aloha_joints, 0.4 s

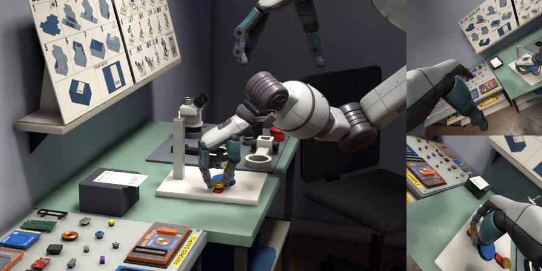R joints 73 8 -52 98 16 -89 41, 743 146 51, 1 0 -100, 97 25 1, 6, tips 13 39 153, 30 76 156, 8 55 88. L joints 95 87 -35 123 85 -86 35, 567 445 426, 0 0 -100, -100 0 0, 119, tips 22 14 152, 30 -130 154, 6 -130 154. Torso joints 411. Base. Camera 436 1715 662, 21 -93 -30, -98 -22 1
[1.661, 1.526, -0.603, 2.152, 1.485, -1.507, 0.608, 1.00, 0.022, 0.014, 0.152, 0.030, -0.130, 0.154, 0.006, -0.130, 0.154, 1.268, 0.142, -0.906, 1.717, 0.273, -1.555, 0.718, 0.05, 0.013, 0.039, 0.153, 0.030, 0.076, 0.156, 0.008, 0.055, 0.088, 0.411, 0.000, 0.000, 0.000]

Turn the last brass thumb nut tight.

[1.661, 1.527, -0.603, 2.152, 1.486, -1.506, 0.607, 1.00, 0.022, 0.014, 0.152, 0.030, -0.130, 0.154, 0.006, -0.130, 0.154, 1.268, 0.142, -0.906, 1.717, 0.273, -1.557, 0.719, 0.08, 0.021, 0.035, 0.154, 0.023, 0.080, 0.156, 0.008, 0.055, 0.088, 0.411, 0.000, 0.000, 0.000]
